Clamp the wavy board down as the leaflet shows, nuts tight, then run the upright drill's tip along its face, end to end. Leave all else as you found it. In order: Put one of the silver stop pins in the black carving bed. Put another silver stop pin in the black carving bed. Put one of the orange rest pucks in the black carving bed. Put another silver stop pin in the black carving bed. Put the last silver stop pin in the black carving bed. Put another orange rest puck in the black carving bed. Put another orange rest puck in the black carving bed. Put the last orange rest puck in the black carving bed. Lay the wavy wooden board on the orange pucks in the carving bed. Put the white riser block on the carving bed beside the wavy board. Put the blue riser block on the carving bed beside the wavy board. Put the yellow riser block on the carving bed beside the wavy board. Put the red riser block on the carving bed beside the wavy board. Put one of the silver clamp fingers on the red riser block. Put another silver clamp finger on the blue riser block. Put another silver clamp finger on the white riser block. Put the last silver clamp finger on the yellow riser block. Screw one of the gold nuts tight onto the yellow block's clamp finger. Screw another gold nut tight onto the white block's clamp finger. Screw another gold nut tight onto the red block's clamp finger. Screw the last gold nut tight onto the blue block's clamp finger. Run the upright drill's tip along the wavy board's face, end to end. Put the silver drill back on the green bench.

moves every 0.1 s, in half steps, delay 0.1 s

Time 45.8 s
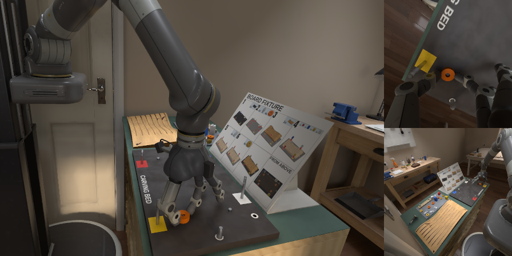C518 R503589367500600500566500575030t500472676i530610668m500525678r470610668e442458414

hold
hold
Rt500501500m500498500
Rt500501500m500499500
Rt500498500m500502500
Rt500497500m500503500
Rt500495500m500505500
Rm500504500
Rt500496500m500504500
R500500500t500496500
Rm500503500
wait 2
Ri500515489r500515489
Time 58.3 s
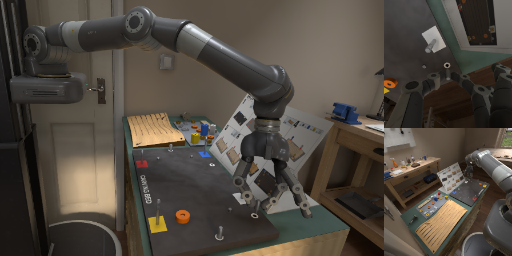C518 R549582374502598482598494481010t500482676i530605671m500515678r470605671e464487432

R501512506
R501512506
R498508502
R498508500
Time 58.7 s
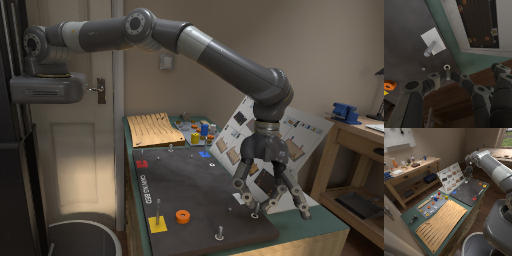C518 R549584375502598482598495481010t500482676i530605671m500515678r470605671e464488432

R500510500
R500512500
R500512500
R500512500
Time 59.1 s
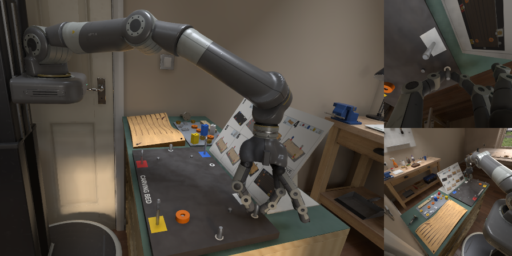C518 R549586375502598482598495482010t500482676i530605671m500515678r470605671e464489432

R500512500
hold
hold
R500502500
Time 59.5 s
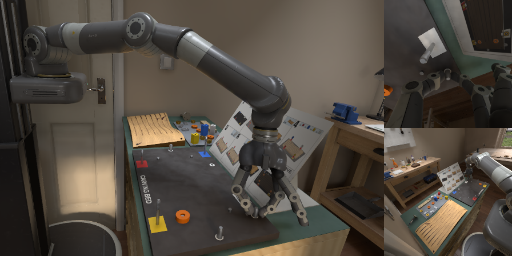C518 R549589375502598482598494481010t500482676i530605671m500515678r470605671e464491432

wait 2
Rt500502499m500497499
Rt500499500m500499500
R500500500t500498500m500502500
Rt500497500m500503500
Rt500496500m500504500
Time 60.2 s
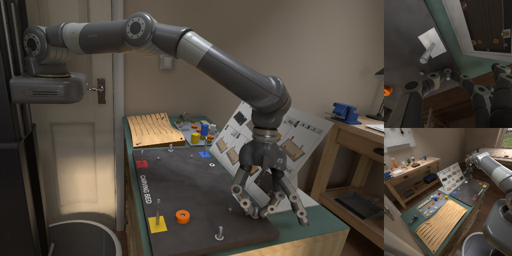C518 R549589375502598482598494482011t500482676i530605671m500516679r470605671e464491432

Rt500496500
Rt500496500
hold
Rt500497501
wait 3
R500486500t500496500i500509494m500502499r500509494
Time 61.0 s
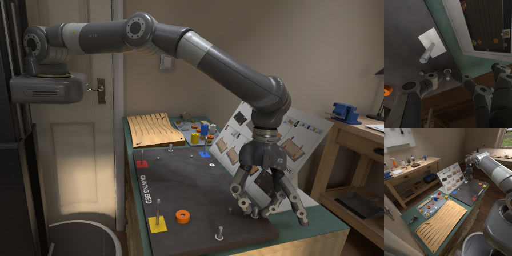C518 R549589375502598482598494481020t500477676i530605671m500520679r470605671e464491432

R500462500i500514491r500514491
R498430502t500499500i500515490m500502500r500515490
R495406505t500501500i500511492r500511492
R483414516i500506495r500506495
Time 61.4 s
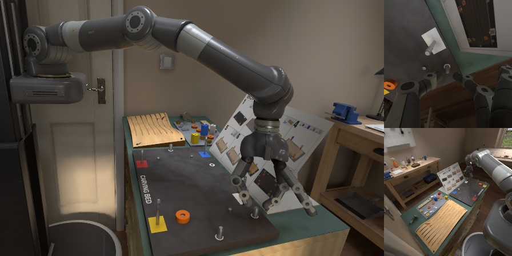C518 R549583375502598482598494481024t500474676i530616665m500522678r470616664e463485433

R467450536502498502500
R455476548i500502498r500502498
R446486556502498502500
R436492566502496502500i500501499r500501499
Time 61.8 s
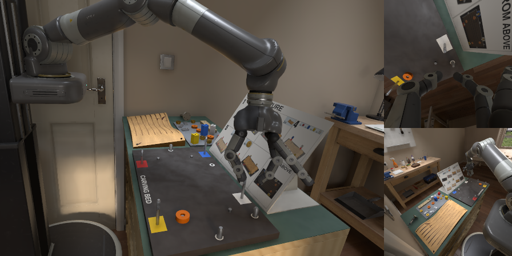C518 R544568380503598483598494482024t500475676i530624658m500523678r470624658e459466439

R428496574502496502500i500503497r500503497
R423498581502496502500
R418500587502494502500e456428554
R419500592504494501500
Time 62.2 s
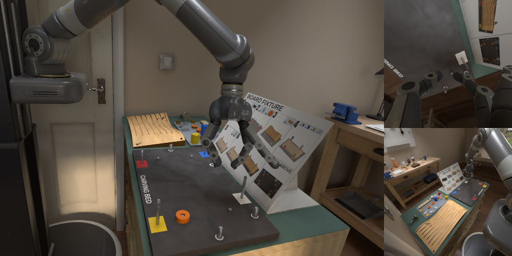C518 R527567398504599484599494486024t500475676i530622659m500523678r470622659e450447449

R424500596504496501500
R428500597502496502500
R435500601503494504500
R442500606505494503500
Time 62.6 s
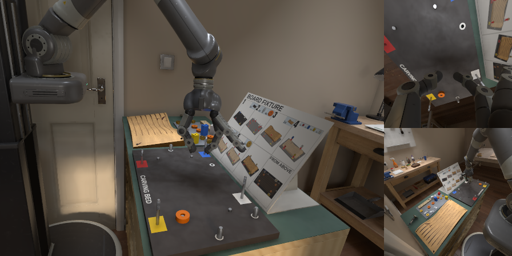C518 R510567418505599486599493490024t500475676i530622659m500523678r470622659e439433461

R449500609504494501500
R458500611504494501500
R465500616505492503500
R475500617505492503500
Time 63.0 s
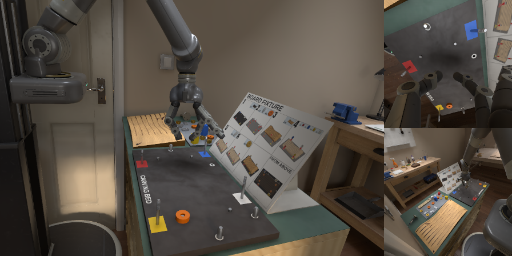C518 R498567442506599489600493494024t500475676i530622659m500523678r470622659e430426470

R486502619504494501500
R497500621504494501500
R507500621504492501500
R518500617504492501500
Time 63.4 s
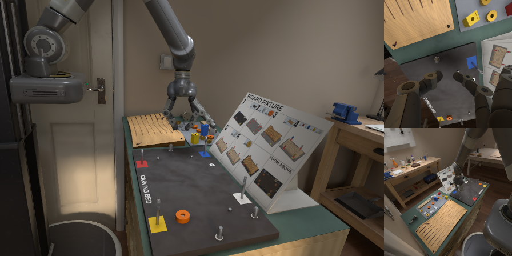C518 R495567466506599492600494499024t500475676i530622659m500523678r470622659e426424480

R528502617504494501500
R536500615504494499500
R544500611504492499500
R553500607504492499500
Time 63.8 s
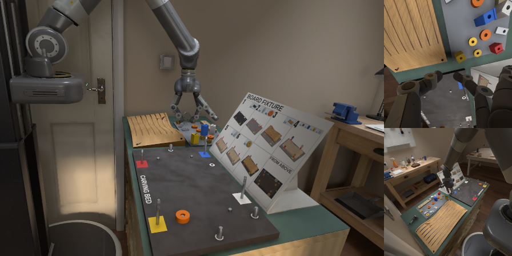C518 R500567495506600494600495505024t500475676i530622659m500523678r470622659e427428489

R562500603504494501500
R570500600504494501500
R573500597506494499500
R574500593505494497500
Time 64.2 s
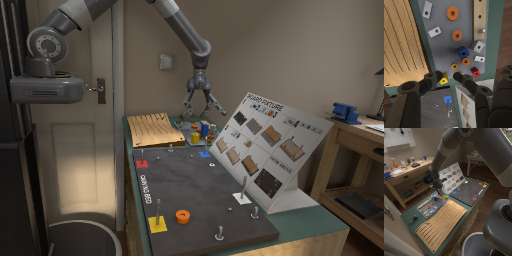C518 R514567518505600497599496510024t500475676i530622659m500523678r470622659e435437499

R574502591504494497500
R568516582504494499500
R557532570504496499500
R538548543
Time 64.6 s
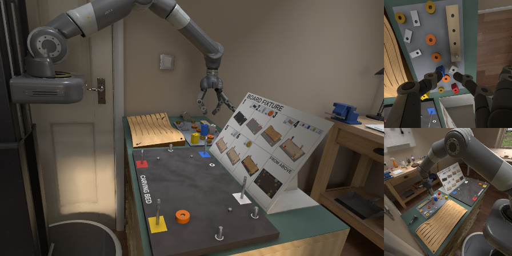C518 R529568538505600499599495514024t500475676i530622659m500523678r470622659e445453506

R519556521
R508538507
hold
hold
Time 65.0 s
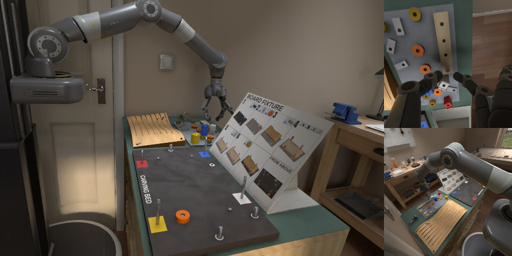C518 R535578545505600500599495514024t500475676i530622659m500523678r470622659e450465510

hold
hold
hold
hold
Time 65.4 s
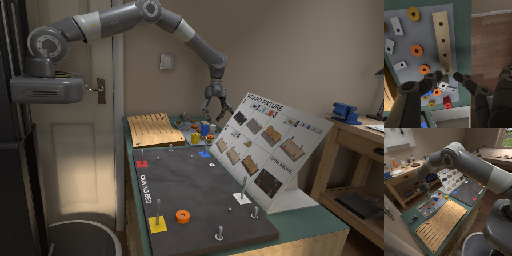C518 R535578545505600501599495514024t500475676i530622659m500523678r470622659e450464510

R500524500
R500546500t500504500i500503497m500495500r500503498
R500548500t500505500
R500532500t500505500m500494500
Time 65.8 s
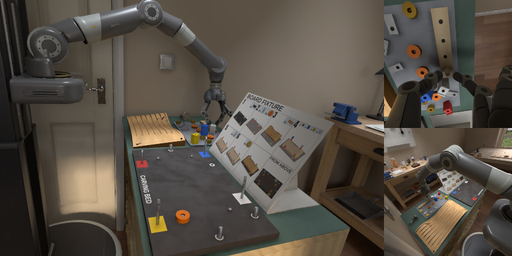C518 R535584545505600500599495514020t500477676i530622660m500521678r470623658e451467510

R498516498t500505500i500503497m500494500
Rt500505500m500494500
Rt500505500m500494500
R500500500t500502499i500503497m500496498r500499501
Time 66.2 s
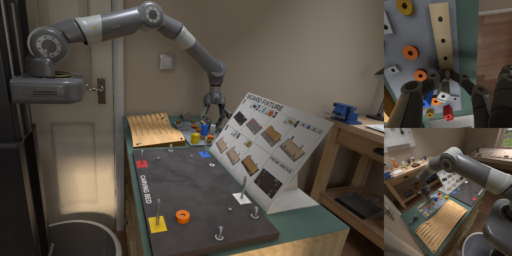C518 R535587545505600501599495514011t500481676i530621660m500515679r470624657e452470511

Rt500503498i500499500m500493496r500494505
R500500500500498500500i500497502r500493506
Rt500506498i500497503m500492497r500492506
R500496500i500499501r500492506
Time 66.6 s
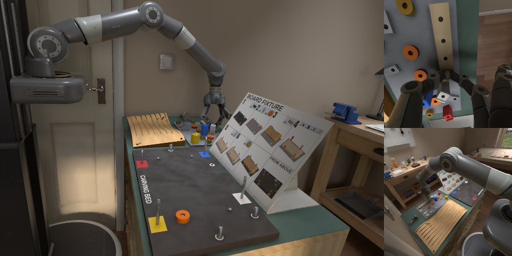C518 R535588545505600501599495515010t500481676i530615665m500514678r470619661e452470511

R500486500m500493498r500492506
R500470500i500499501m500492498r500493505
R500456500r500492505
R497446496500502500500
